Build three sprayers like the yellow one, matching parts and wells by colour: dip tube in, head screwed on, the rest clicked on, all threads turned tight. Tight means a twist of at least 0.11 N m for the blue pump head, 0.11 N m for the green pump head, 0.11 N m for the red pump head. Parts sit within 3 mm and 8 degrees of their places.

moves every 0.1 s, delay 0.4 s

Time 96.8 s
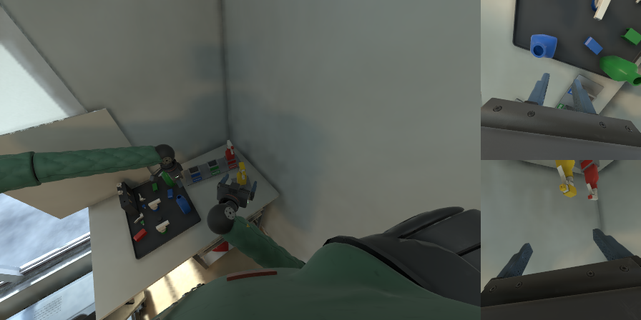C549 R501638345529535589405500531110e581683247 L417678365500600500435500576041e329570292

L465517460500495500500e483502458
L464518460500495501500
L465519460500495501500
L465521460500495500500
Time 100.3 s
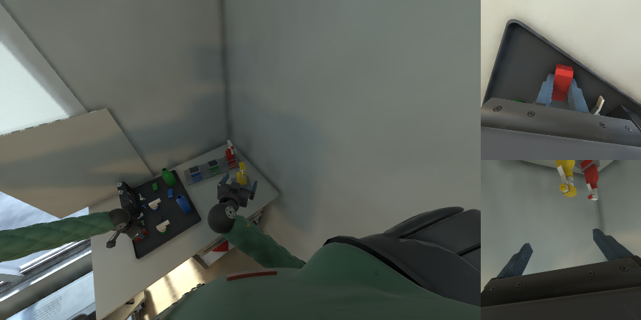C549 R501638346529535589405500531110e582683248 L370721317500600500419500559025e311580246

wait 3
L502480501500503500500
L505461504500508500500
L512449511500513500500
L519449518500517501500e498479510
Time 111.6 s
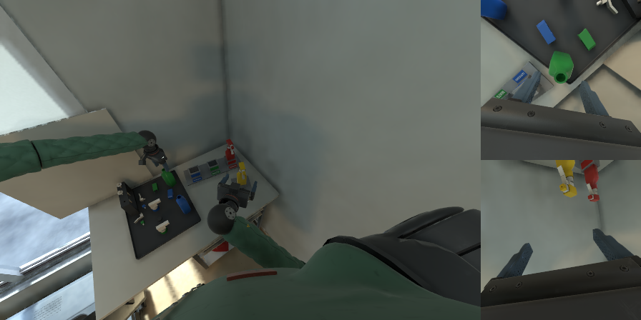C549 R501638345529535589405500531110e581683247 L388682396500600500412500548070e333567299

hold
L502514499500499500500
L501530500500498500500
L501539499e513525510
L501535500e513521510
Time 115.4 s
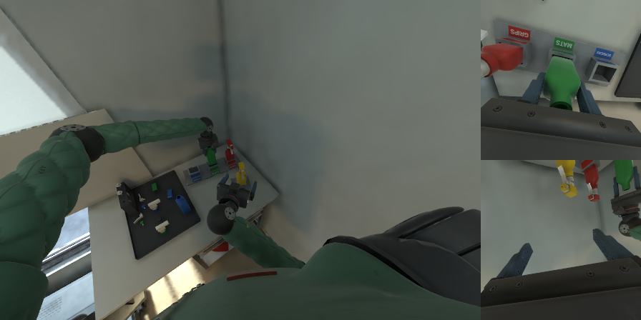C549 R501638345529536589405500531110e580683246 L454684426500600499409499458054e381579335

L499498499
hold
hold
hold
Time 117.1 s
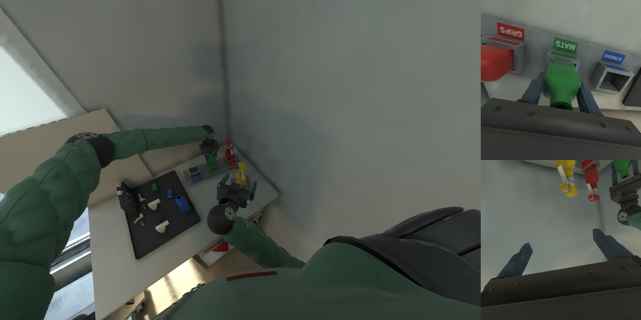C549 R501638345529536589405500531110e580683246 L453698427500600500409500458054e385586335

hold
L500499499500500500517
hold
hold
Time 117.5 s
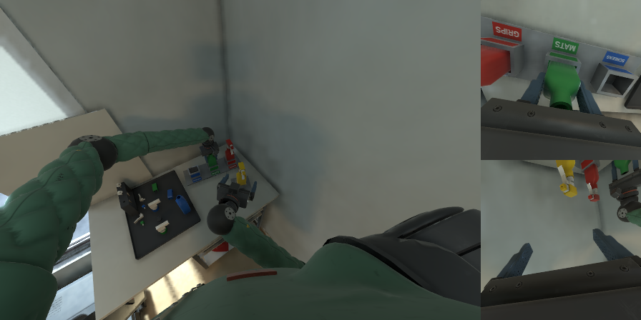C549 R501638345529536589405500531110e580683247 L453700427500600501409500458054e386588335

hold
hold
hold
L500489498
L500472498
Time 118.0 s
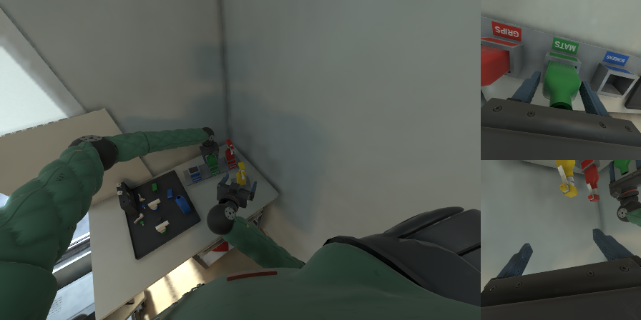C549 R501638345529536589405500531110e580683247 L453700427500600500409500458071e386588335

L500459499e493478503
L499457499
L495460495500499500500
L488461491
L476463486500499500460e474480490
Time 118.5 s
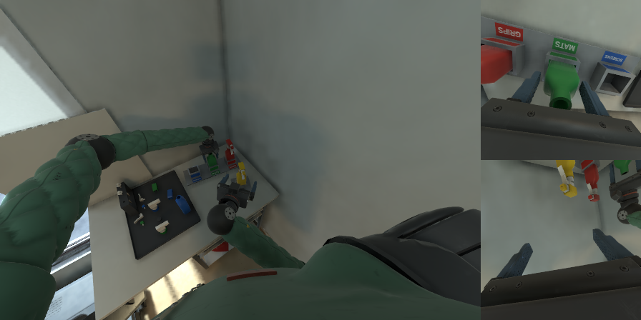C549 R501638345529536589405500531110e580683246 L453696426500600501409500458071e384586335

L467467479499499500460e467480484
L458471474499499500460e461482478
L454477471499499500479e460486475
L452482470500498500500e460489472
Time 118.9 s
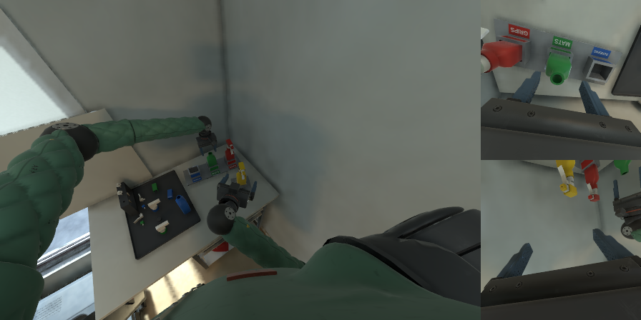C549 R501637345529536589405500531110e580683247 L451679425500600501409500458071e377575334

L452486470e461493469
L452488471e464493469
L451491470499499500500e466495468
L453494470e468496467
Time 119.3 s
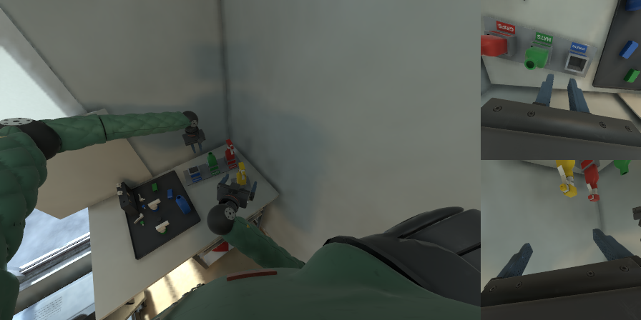C549 R501638345529536589405500531110e581683247 L435668416500600501410500456027e360566325

L451494470499498500500e470496467
L452495470e471496465
L452497470500499500500e473498465
L451500469500499500500e474500463
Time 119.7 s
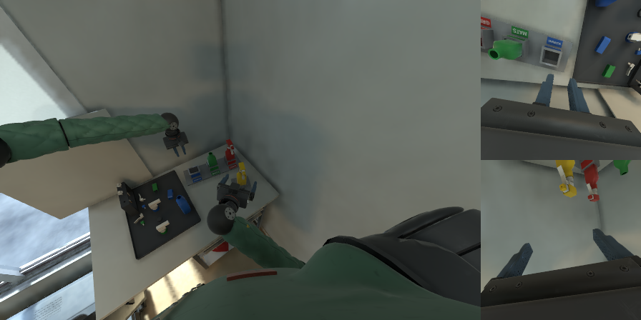C549 R501638345529535589405500531110e581683247 L415664405500600501411500455027e343562312

L451501469e476500463
L451501469500499500500e479499465
L452503470500499501500
L453504471500498501500
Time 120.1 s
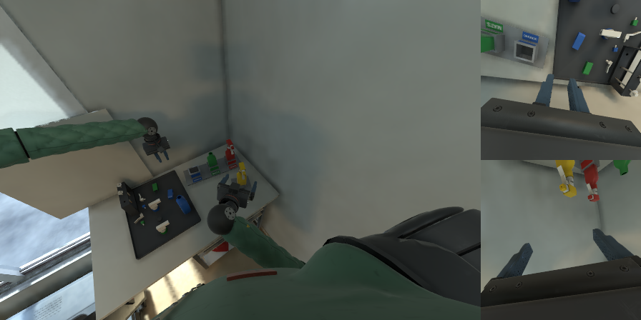C549 R501638345529535589405500531110e581683247 L395662394500600500412500453027e330559296

L452506470
L453507471499499500500e486503466
L452510470499499500500e488501469
L457512473500499500500e491503474
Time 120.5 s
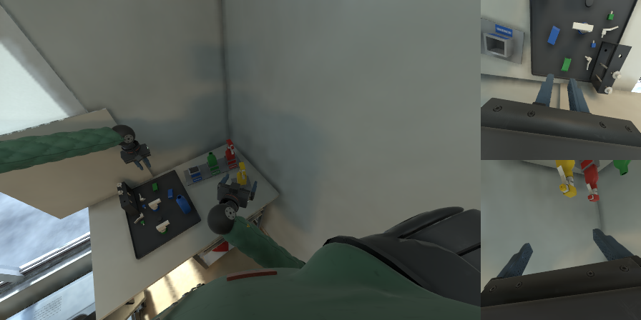C549 R501638345529535589405500531110e582683247 L375664382500600501412501452027e320558280

L461514475500498500500e492504475
L469515480
L478518486
L487516491
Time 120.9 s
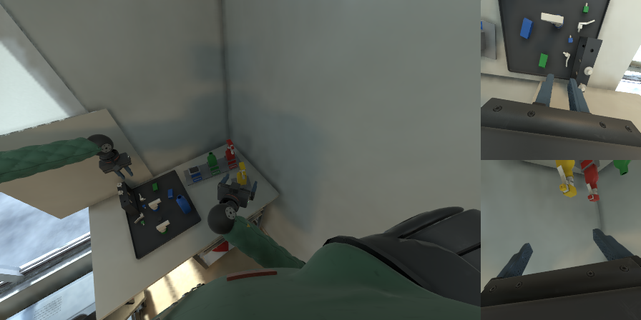C549 R502638346529535589405500531110e582683248 L355667371500600500413500450027e313558264

hold
L500501498
hold
hold
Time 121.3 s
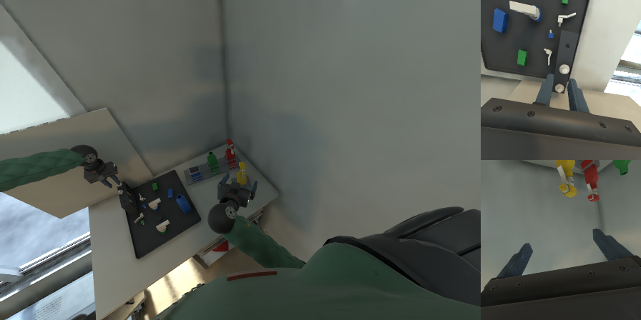C549 R502637346529535589405500531110e582683248 L341674363501600500414501449027e310560255

hold
hold
L503497500
hold
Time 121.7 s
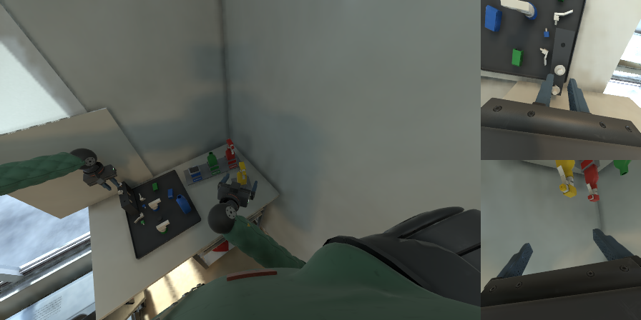C549 R502637346529535589405500531110e582683248 L339677362500600500414500449027e310561254

hold
L502498499
hold
hold
L501501500500506501500
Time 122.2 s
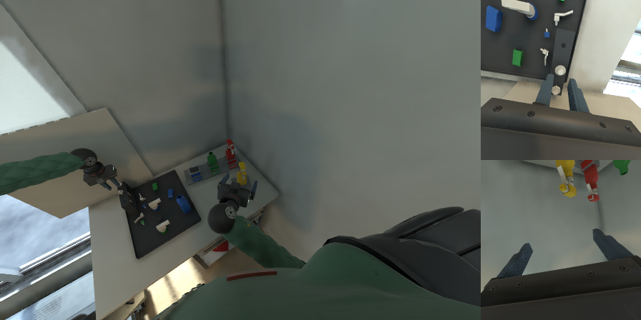C549 R502637346529535589405500531110e582683248 L339676362500600500414500449027e310561255

L501503500500512501500
L501506500500516500500
L501508500500516500500
L501515500500512500500e504506511
L501521500500507500500e505509513
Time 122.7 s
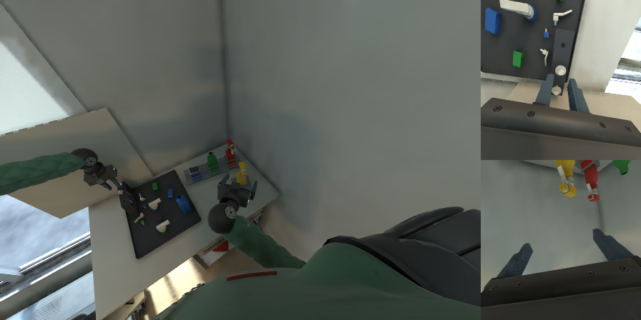C549 R502637346529535589405500531110e582683248 L340677362500600500411500454027e310561255

L501522499e505511512
L502517499e504510509
L502509500
L501502499
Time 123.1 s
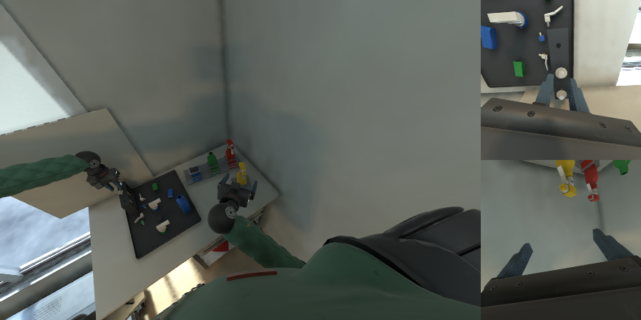C549 R502638346529535589405500531110e582683248 L339683363500600500404500471027e311563257

hold
L501497499500500500482
L502498499
hold
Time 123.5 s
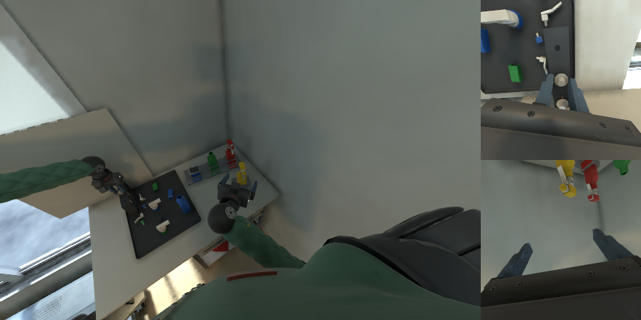C549 R502638346529535589405500531110e582683248 L340689363500600500404500473027e312566259

hold
hold
hold
L501481499
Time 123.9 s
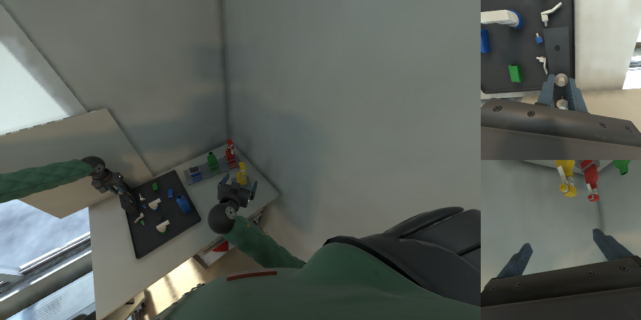C549 R502638346529535589405500531110e582683248 L340689362500600500404500473013e312566259

L501463499
L501451500e495481489
L502451499e496481491
L501450499e497484493
L503452500e498486493
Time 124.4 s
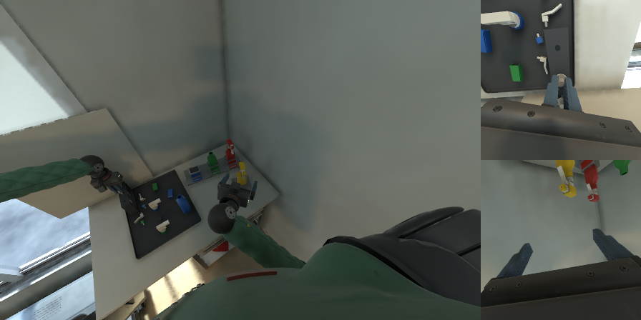C549 R502638346529536589405500531110e582683248 L340685362500600500404500473011e312565258

L508458503500500500500e499488498
L515461509e501489506
L529468516e505492520
L540472523e508492530
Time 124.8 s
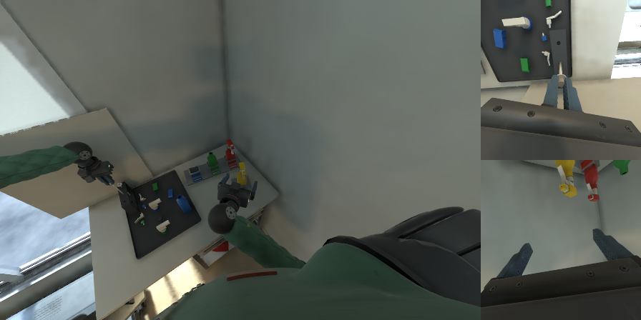C549 R502638346529535589405500531110e582683248 L339666362500600500404500473011e309557253

L548478527e512494540
L549483527e513496540
L550485527
L549486526
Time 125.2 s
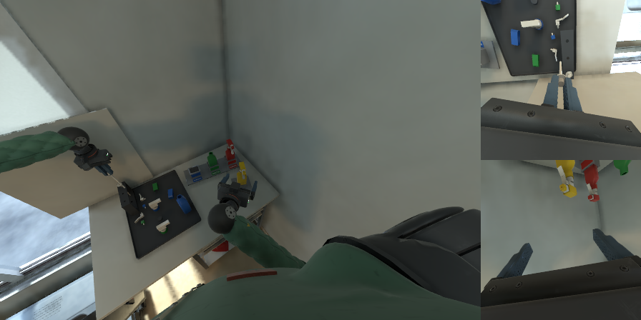C549 R502638346529535589405500531110e582683248 L348652367500600500404500473011e309553254

L549487527e519500543
L550489527e522497545
L551490528
L551491529
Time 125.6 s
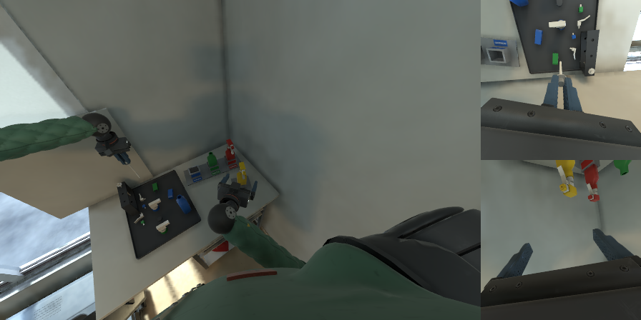C549 R502638346529536589405500531110e582683247 L367645378500600500404500473011e314550268

L550491529e528503545
L552493528e530501544
L550494527e531501542
L551495528e535504544
